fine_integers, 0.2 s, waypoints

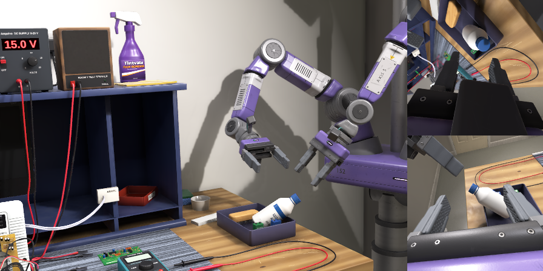R 462 -178 178, 36 86 -36, 92 -38 0, 90. L 466 -53 165, 44 -47 -77, 2 86 -52, 52. Camera 1583 648 494, -70 -69 -16, -70 72 -4
46245,-17772,17809,-18081,-12126,-12391,8969,46590,-5269,16501,-1474,25948,-7271,5187

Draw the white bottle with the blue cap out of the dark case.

46295,-17751,17805,-18073,-12126,-12375,8969,46560,-4938,14455,-1141,24564,-8529,5187
